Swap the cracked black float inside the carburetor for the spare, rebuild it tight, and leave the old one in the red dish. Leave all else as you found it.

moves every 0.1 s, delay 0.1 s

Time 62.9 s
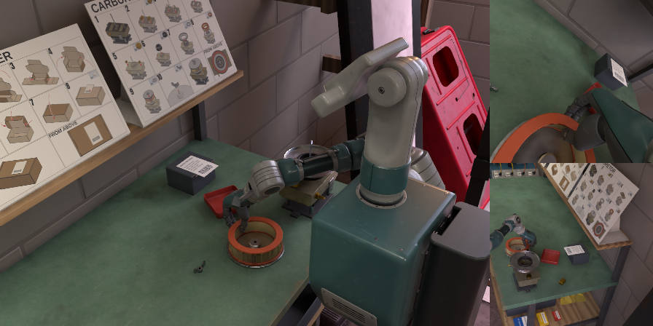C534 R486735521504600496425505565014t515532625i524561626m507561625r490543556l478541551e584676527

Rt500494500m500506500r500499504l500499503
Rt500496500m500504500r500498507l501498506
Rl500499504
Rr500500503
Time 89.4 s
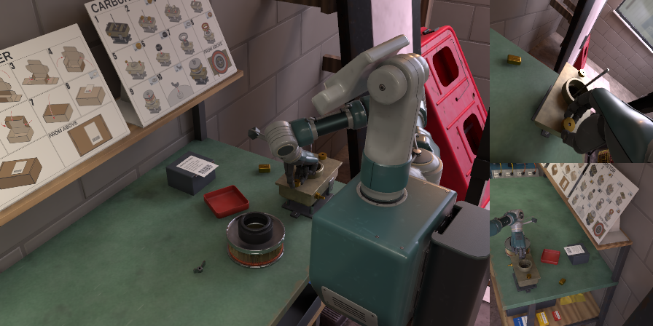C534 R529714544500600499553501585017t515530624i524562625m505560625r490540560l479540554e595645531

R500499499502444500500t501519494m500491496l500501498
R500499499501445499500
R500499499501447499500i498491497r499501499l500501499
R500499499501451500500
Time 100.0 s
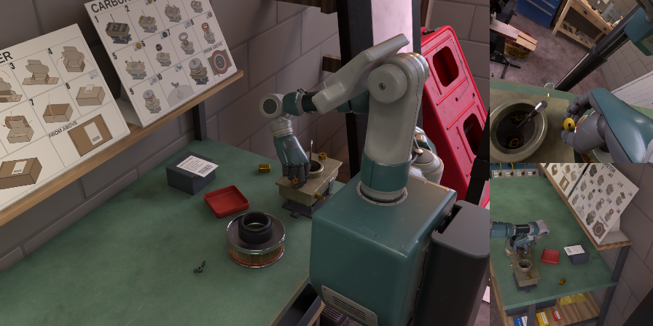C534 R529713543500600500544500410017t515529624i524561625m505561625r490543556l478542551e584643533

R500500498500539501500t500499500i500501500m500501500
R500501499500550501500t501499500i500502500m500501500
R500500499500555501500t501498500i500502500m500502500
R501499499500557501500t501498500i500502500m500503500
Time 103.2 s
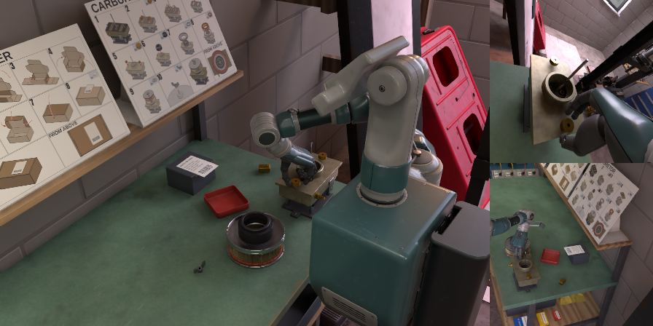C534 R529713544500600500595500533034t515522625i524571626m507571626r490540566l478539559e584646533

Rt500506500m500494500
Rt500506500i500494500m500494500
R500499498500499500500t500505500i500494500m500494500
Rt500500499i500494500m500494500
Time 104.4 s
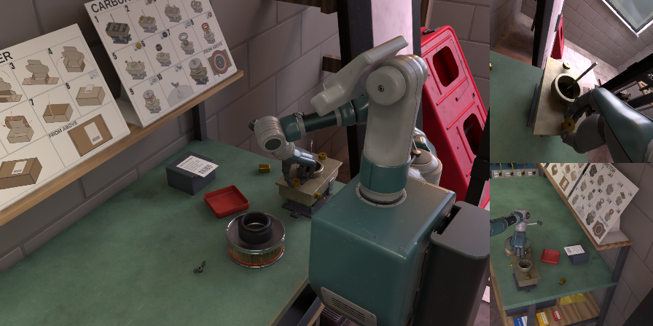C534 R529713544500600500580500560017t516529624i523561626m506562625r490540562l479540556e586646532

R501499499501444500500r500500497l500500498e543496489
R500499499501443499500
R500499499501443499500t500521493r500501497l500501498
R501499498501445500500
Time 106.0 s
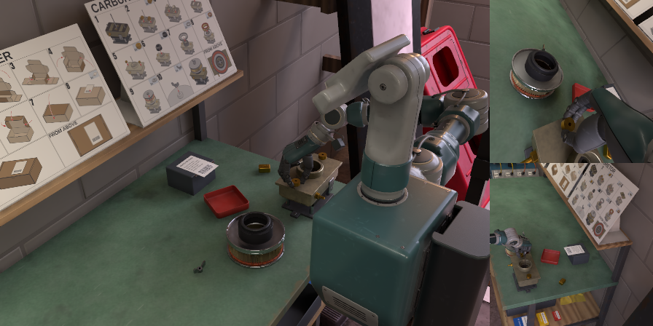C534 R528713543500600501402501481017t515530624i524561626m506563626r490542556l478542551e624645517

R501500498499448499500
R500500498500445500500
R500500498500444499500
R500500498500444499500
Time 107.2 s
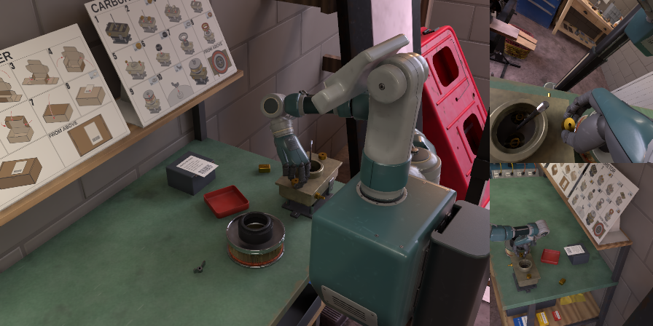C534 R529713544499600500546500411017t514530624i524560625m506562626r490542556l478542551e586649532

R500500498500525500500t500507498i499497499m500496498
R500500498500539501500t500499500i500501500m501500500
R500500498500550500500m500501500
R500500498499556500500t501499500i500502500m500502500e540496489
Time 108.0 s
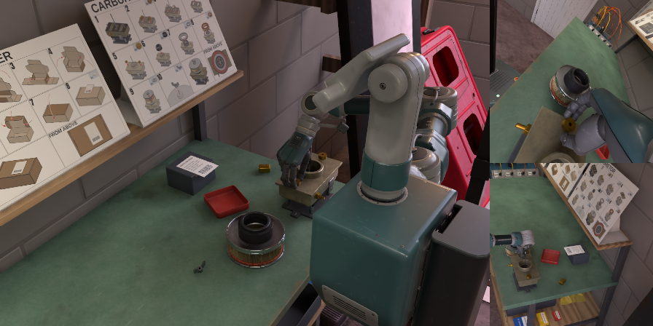C534 R528713543501600500427501431027t514525624i524566625m507568626r490542556l478542551e610648525

R500498499500550501500r500499504l500498504
R500499499500545501500i499501500r500500503l501499506
R500499498501538502500r500500502
R499499498501534501500l501499504
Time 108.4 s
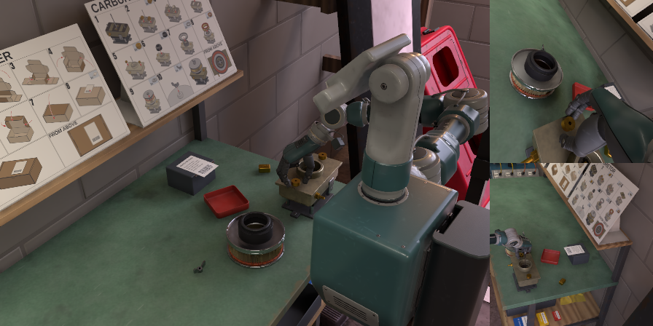C534 R529713543501600500400501496034t515522624i524571625m507571626r490540562l479539557e624645517

R500499498500534501500r500500502l500500502
R500499498500534501500r500500502l500500501
R500499498500534500500r500500502
R499499499500535500500r500500502
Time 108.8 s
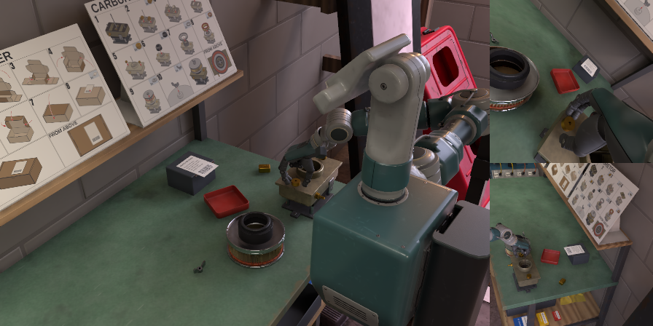C534 R529713543500600500411500545034t515522624i523571625m507571626r490540564l479539559e628644514

R499499499500538501500
R500499499500542501500
R500499499499547501500
R499499499499552500500
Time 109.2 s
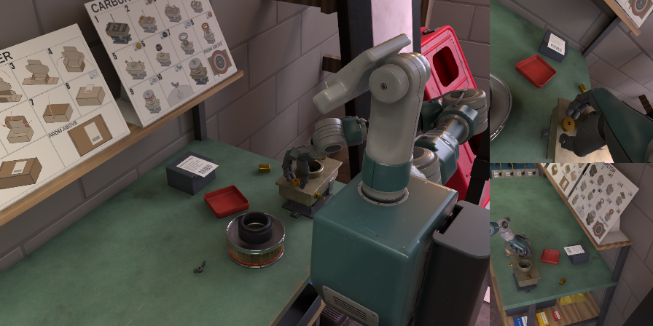C534 R529713543500600500451500587034t515522624i523571625m507571626r490540566l479539559e624646517

R499499499499555500500e454508526
R500499499500556500500
R501499499500557499500e449505520
R502501498498557499500
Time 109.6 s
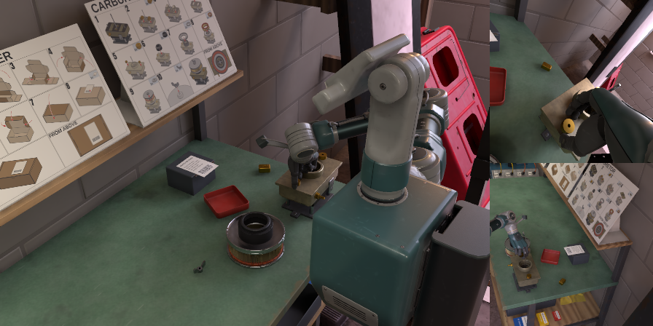C534 R528713544498600501530500595033t515523624i523571625m507570625r490540566l479539559e605649527

R502500499498557499500
R501500497498556499500e462497508
R500500497498544499500e471485506
R499498498499522499500
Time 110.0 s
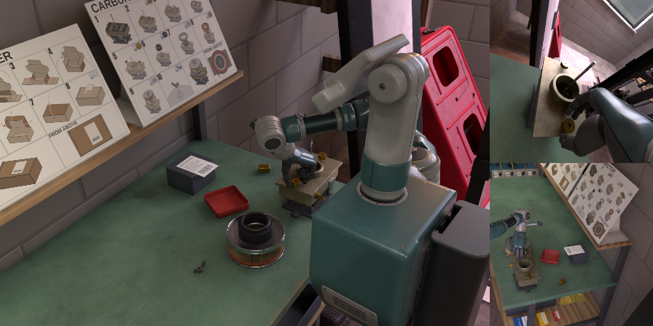C534 R529713544499600501590500543033t515523624i523571625m507571626r490540566l479539559e587651532

hold
hold
R501499498500500500500
hold
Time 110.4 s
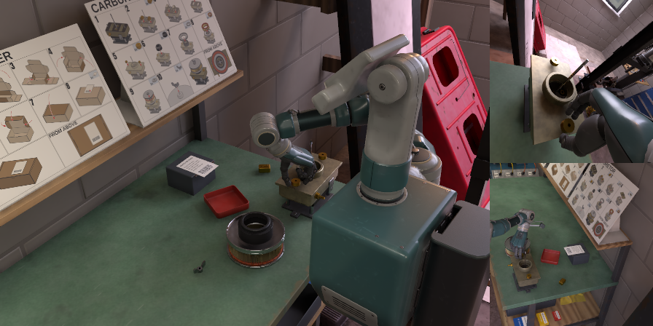C534 R529713544500600500594500533033t515523624i523571625m507571626r490540566l479539559e584648532

hold
hold
hold
R499499498
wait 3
Rt500505500i500495500m500494500
Re501497500
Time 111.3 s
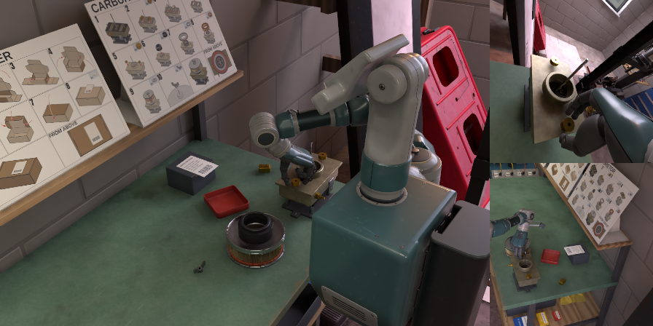C534 R529713544500600500594500533033t515523624i523571625m507571626r490540566l479539559e584648533

R500499499500499500500t500505500i500495500m500494500
Rt500504500i500495500m500494500e500493501
R501500498500499500500t500504500i500495500m500494500
Rt500499500i500495500m500499500
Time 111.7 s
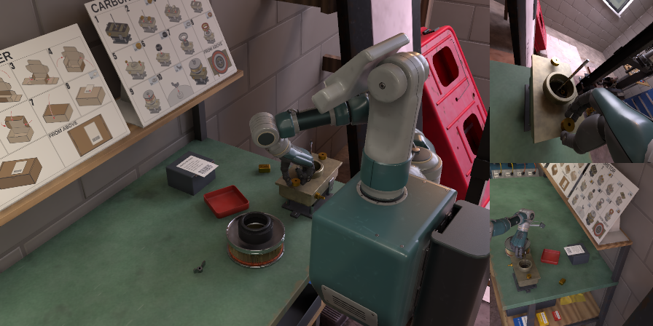C534 R529713544500600500594500534022t515527625i523565626m507564626r490540566l479539559e583647533

R500499498500499500500t500502500i500499500m500498499
R500499498500496500500t500510497i500497498m499495497r500500499l500500499
R500499498500488500500t501518495i499494497m499491496r500500497l500500497
R500499499501479500500t501519494i499492497m499490496
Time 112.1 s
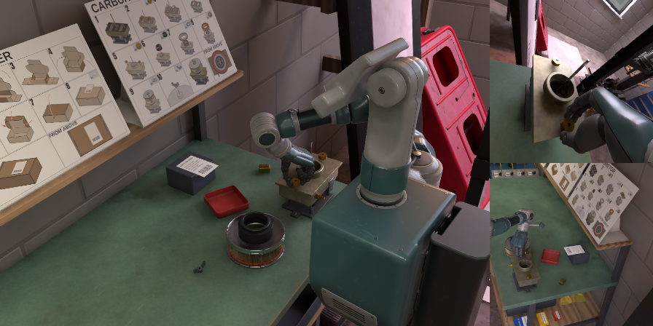C534 R529713544500600500593500537020t516528625i524563626m507562626r490540566l479539559e584646533

R500499499501464500500i498492498r500500497l501501497
R500498499501451500500i499491498m500492497r500500497l501501498e531494495
R500498499501445500500t500515496i499492498m500493497l501501498
R499499499501444500500t500517495i499491497m500492497r499500497l500500498
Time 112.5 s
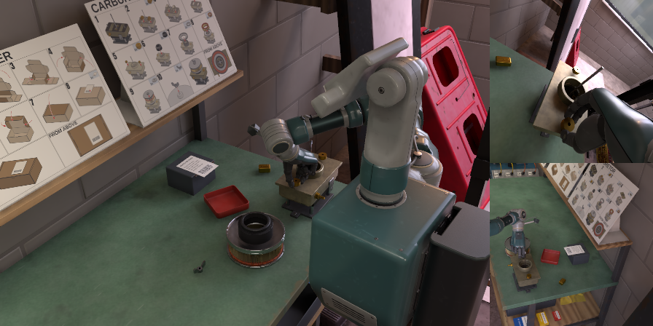C534 R529713544500600500563500577017t516529624i523562625m506561625r491540562l479540555e592645531

R499499499501444500500t501520494i498490497m500491496l500500498
R499499499501444500500r500501497l500500498
R500499498501446500500l500501498
R500499498501448500500r500501498
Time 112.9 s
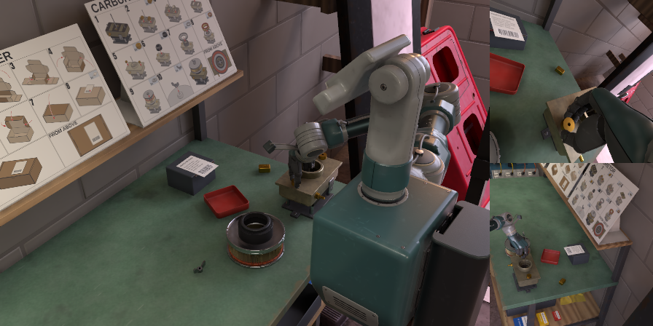C534 R528713543500600499484501599017t515529624i523562625m506561625r490540559l479540553e613645523

R500500498501453500500
R500500498501459500500
R500500498500462500500t500519493r500501499l500501499
R500500498500464500500
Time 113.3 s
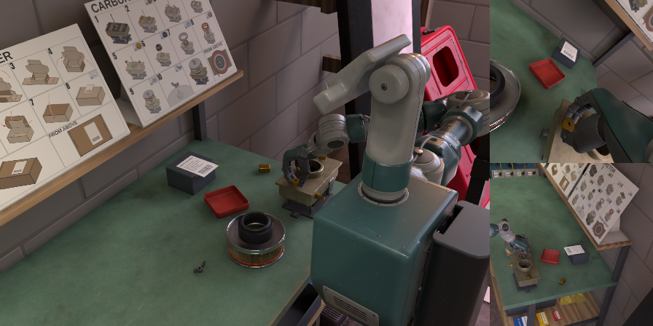C534 R528713543501600500424500565017t516530624i523562626m506561625r490541557l479541552e627646515

R500500498500466501500
R500500498501466500500
R500500497501465500500
R500500497500463499500t500516496i499491497m500492497r499501499
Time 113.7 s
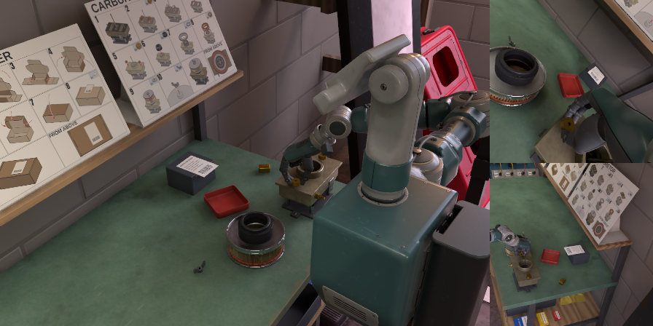C534 R528713543500600500402500518017t515530624i523562626m506561625r490542556l478542551e627645514

R500500497500461499500t500513497i499493498m500494498
R500500497500456499500t500514496i499492497m500493497
R500500497500449500500t501517495i499492497m500492497e466498522
R500500497500445500500t501519494i499491497m499491496
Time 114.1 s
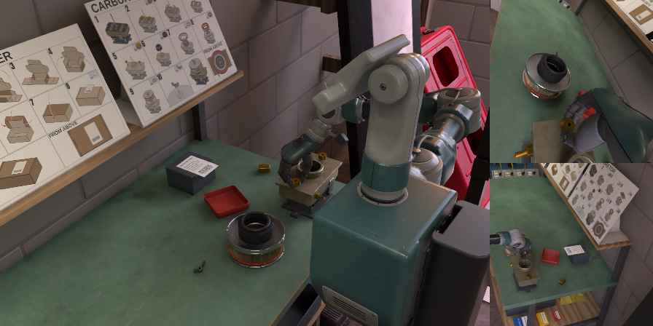C534 R528713543500600500408500460018t515529624i524562625m506561626r490543555l478542551e619646520

R500500497501444499500t501520493e454498523
R500500497501443499500i498491497
R500499498501443499500e452498516
R500500498501443499500e454495513
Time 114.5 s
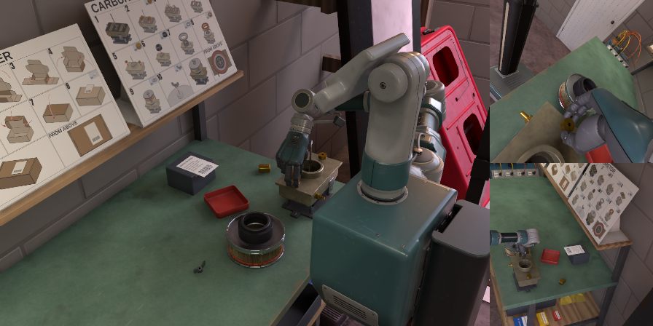C534 R528713543499600500468500405017t515529624i524562625m506560625r490543555l478542551e601645529

R501500498501444499500
R501499498501458498500
R500499498501481499500
hold
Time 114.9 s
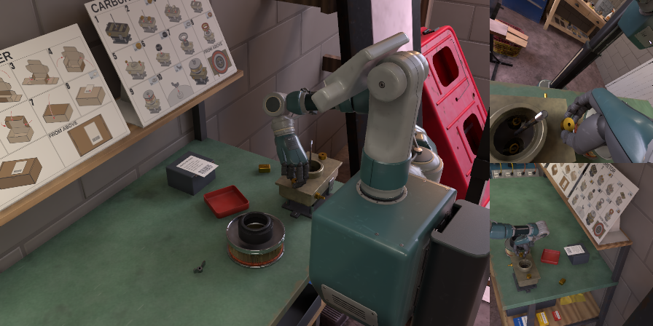C534 R528713543499600499542500409017t515529624i523562625m506560625r490543555l478542551e585644532

Re496497501
R500499498501500499500
hold
Rt500519494m500493497
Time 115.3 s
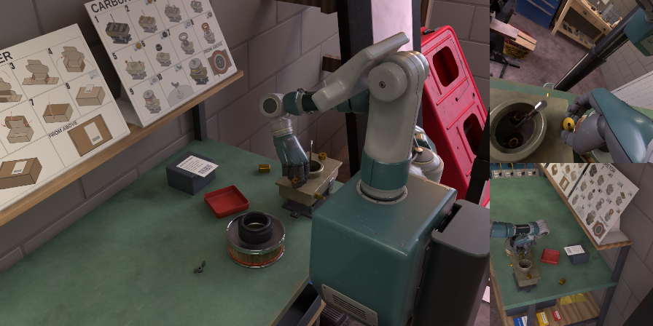C534 R528712543500600499545500411017t515529624i523562625m506560625r490543555l478542551e584643533

R500499498501507500500t500509498i499495499m500497499
R500500498501519500500t500499500i500501500m500501500
R500500498501534501500
R500500499500547501500t500499500i500502500m500502500
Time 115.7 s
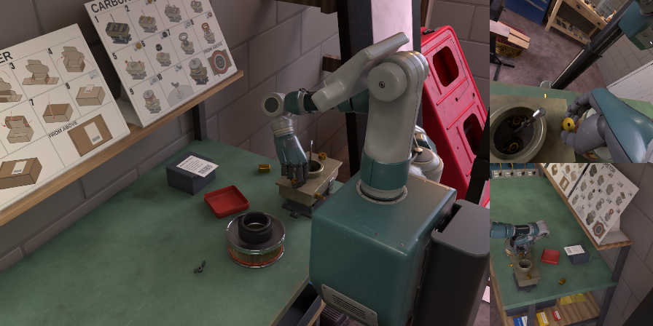C534 R528713543500600500534500406019t515528624i523562625m506561625r490543555l478542551e586644532

R501500499500554500500t501499500i500502500m500502500e540500491
R502499499500556500500t501498500i500503500m500503500
R501499499500557501500t500495500i500506500m500508500r500499502l500499501
R501499499500557502500t500496500r500498506l501497503
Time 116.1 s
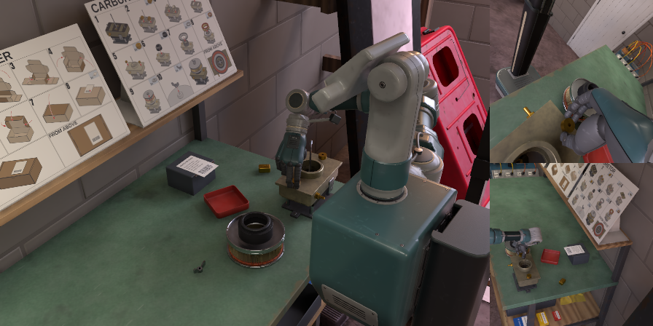C534 R528713543501600500460501408024t515525624i523565625m506563625r490543555l478542551e602644528

R500499499500554502500t500499500r500499504l501498506
R500499499500550501500m501502500r500499507l500499504
R500499499500547501500l500500502
R500498499501542501500r500499505l500500502
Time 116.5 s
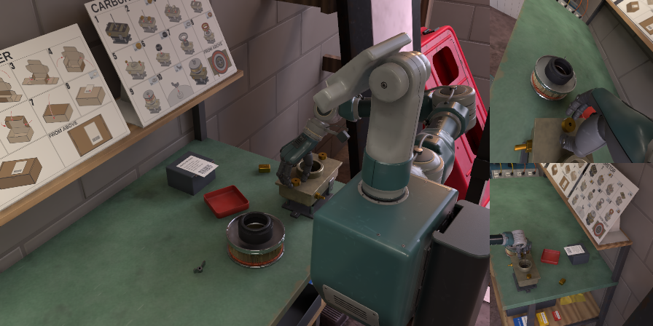C534 R528713543501600500406501465033t515523624i523570625m506570625r490541561l478540556e620645520

R500498498501537501500r500500502e518503487
R500499498500535501500
R500499498500534501500l500500502
R500499498500534501500
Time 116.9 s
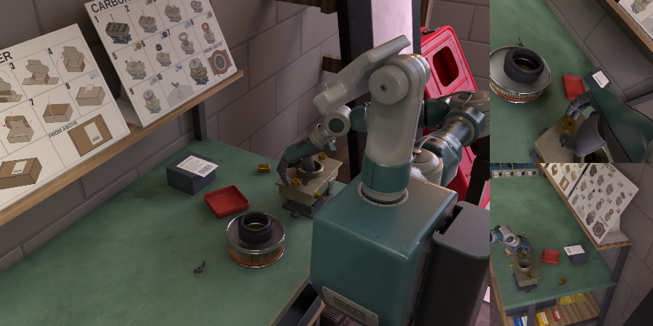C534 R528713543501600500403501522032t515523624i523570625m507571625r490540566l478540558e627646514

R499499499500534501500l501500501
R499499499500537501500
R499499499500541500500l501499501
R499499499500544500500e477499518
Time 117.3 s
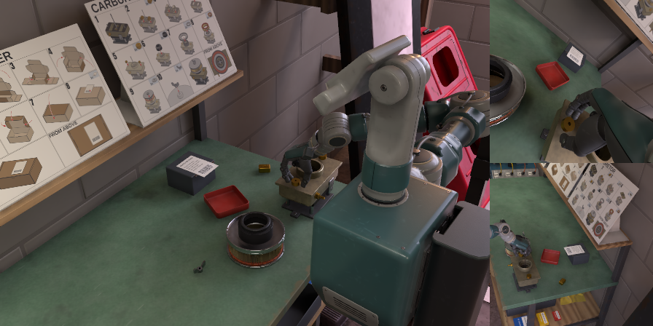C534 R528713543500600500427500568032t515523624i523570625m507571625r490540566l479540559e627646515

R499499499500549501500
R500499499499554500500
R500500498499557500500
R500500498499557500500
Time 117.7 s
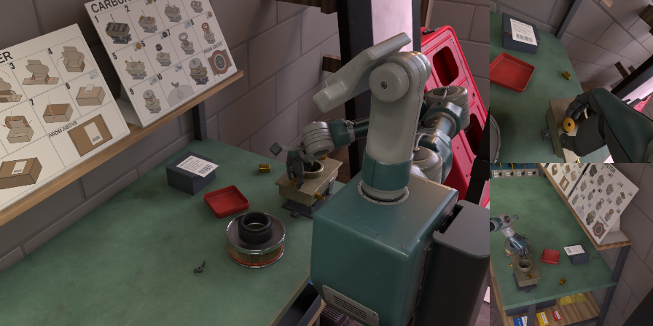C534 R528713543499600500490500600032t515523624i523570625m507571625r490540566l479539560e613646524

R500500498499556499500e447489519
R501499498498557499500
R501497499499557499500e461496509
R502500497498551499500e470501505
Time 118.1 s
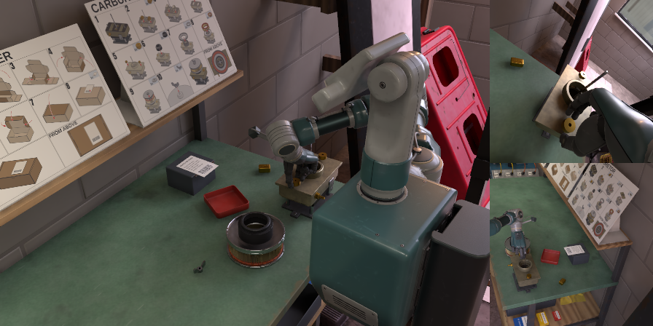C534 R528712544498600501568500573032t515523624i523570625m507570625r490540566l479539560e591645531

R501499498499531499500
hold
hold
R500499498
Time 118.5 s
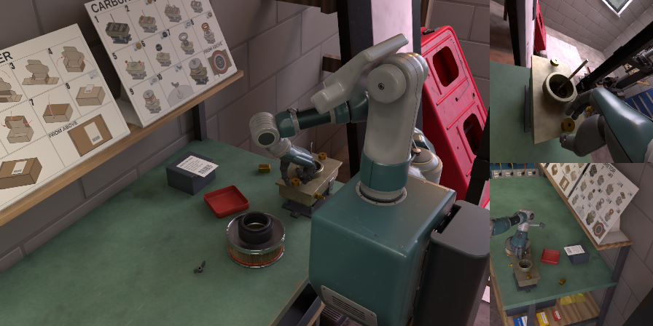C534 R529712544500600501594500533032t515523624i523570625m507570625r490540566l479539560e583645533

Rt500503500i500497500m500497500
Rt500505500i500496500m500495500
Ri500496500m500495500
Rt500504500i500496500m500495500
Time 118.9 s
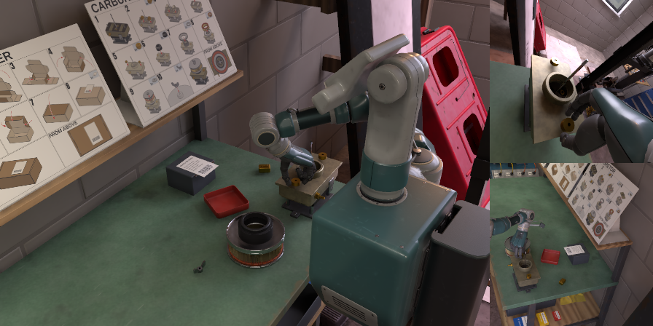C534 R529712544500600500594500533027t515525624i523568625m507568625r490540566l479539560e583645533

Rt500501500i500496500m500495500
R500499499500499500500t500499500i500496500m500495500
Ri500495500m500499500
R500499498500498500500t500506499i500499500m500498499l500500499
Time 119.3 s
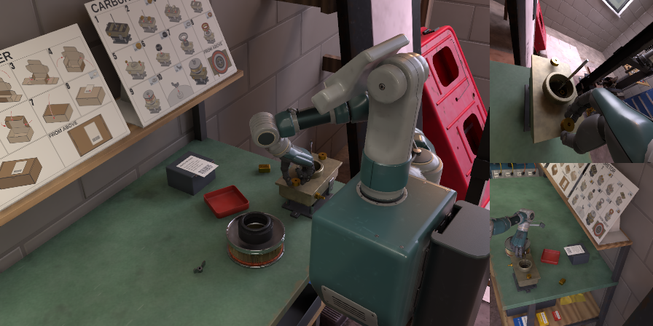C534 R529712544500600500594500534021t515527625i523564625m507563626r490540566l479539560e583645533

R500500498500495500500t501514497i499496498m499495497r500500498l500500498
R500500498500488500500t502519495i499493497m499492496r500500497l501500497
R500499499501478500500t501513496m500494497r500500497
R500499499501462500500t500513497i499492498m500493498r500500497l501501497e521495498
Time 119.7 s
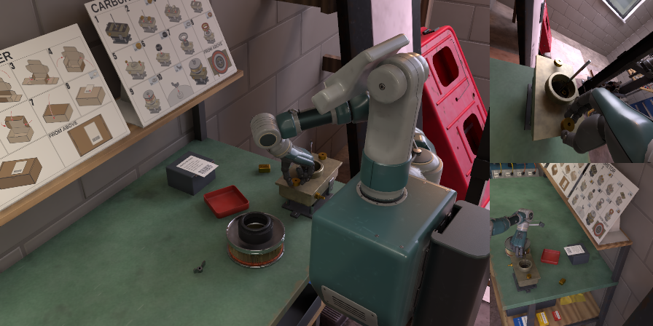C534 R529712544500600500591500542018t515529624i523563625m506561625r490540564l479539558e584645532

R500499499501450500500r500500497
R500499499501445500500t501515496i499491498r500500497l500500498
R500499499501444500500t501517495i499491497m500492497r500500497l500500498
R500499499501444500500t501519493i499490496m500491496l500500498
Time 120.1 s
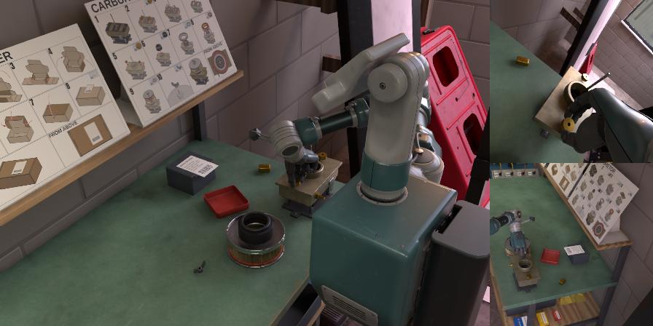C534 R529712544500600500544500590018t515529624i523562625m506561625r490540561l479540555e597644530

R499500499501444499500r500501497l500501498
R499500498501446499500l500501498
R500499498501449500500i498491497
R500499498501454501500
